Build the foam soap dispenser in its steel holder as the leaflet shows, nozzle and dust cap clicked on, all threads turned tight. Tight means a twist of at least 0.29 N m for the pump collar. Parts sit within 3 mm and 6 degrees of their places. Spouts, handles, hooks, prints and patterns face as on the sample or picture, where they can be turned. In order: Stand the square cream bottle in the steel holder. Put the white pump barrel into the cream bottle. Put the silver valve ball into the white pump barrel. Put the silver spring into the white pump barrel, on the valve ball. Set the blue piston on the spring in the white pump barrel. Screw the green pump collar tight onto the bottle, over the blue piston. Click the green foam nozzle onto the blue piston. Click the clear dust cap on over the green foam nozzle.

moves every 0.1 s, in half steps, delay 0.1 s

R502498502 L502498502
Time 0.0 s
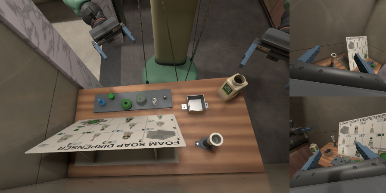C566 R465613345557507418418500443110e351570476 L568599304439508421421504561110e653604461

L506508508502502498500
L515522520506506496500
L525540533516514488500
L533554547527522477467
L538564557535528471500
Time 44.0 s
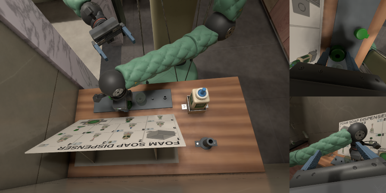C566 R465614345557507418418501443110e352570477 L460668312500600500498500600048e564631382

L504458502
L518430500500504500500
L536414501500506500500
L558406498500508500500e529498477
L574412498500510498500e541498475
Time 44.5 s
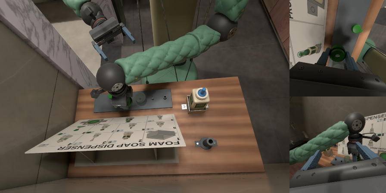C566 R465614345557507418418501443110e352570477 L464653312499600500501500600048e568631379

L578424496502510498500e547496475
L572436498502508500500e574480438
L574438496500508500500e613460393
L588436494500510500500e635444376
L596438495502512500500e627440399
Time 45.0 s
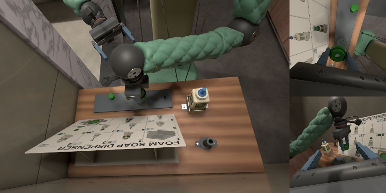C566 R465614345557507418418501443110e352570477 L483635311500600499509501600048e592624361

L604436497502512500500e622440423
L600442499502510500500e607448449
L596450499502508500500e593456470
L586462498502508500500e580464486
L570474498e568468490
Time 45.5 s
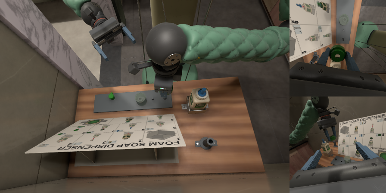C566 R465613345557507418418501443110e351569476 L508620310500600500519500598048e620611349

L550486499e554468485
L534492497e541470479
L520496499e528478483
L510498502
hold
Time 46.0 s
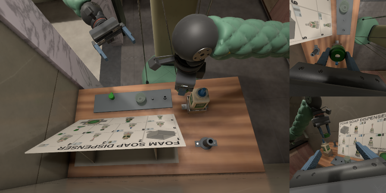C566 R465614345557507418418501443110e351569476 L518618309500600501520500598048e631605346

L502498502
hold
hold
L520498501
L538498499
L562500498
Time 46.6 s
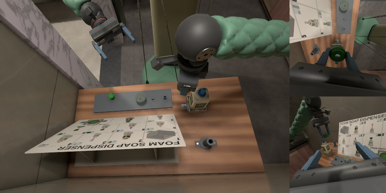C566 R465614345557507418418501443110e352569476 L522618309500600501520500598048e634605348

L574502500
L570508500498500500500e565474522
L554516499
L530524499
L512528502
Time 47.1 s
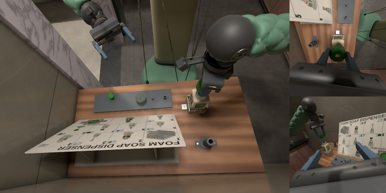C566 R465613345557507418418501443110e351569476 L536622308500600500520500598048e648600354

L502530502
L502530502
L502530502
L502530502
L502528502
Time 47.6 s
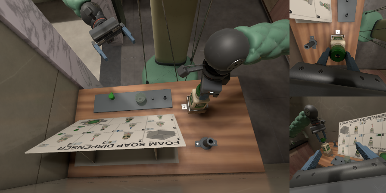C566 R465614345557507418418501443110e351569476 L536630308500600500520500598048e649601357

L502526502
L500518502
L500514502
hold
hold
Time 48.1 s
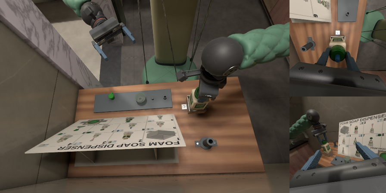C566 R465613345557507418418501443110e351569476 L536635308500600500520500598048e649602359

hold
L502500502500526500505e507482480
L502500502500554500500
L502500502500582500500
L502500502500602500500
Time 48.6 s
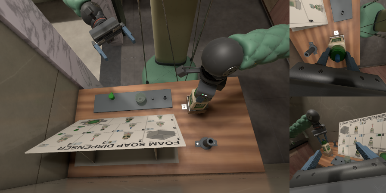C566 R465614345557507418418501443110e351569476 L536635308500600500552500586048e652597354

L502500502500612500500e525444445
L502500502498614500500
L502500500498614500500
L502500500498616500500
L502500500498612502500e511446454
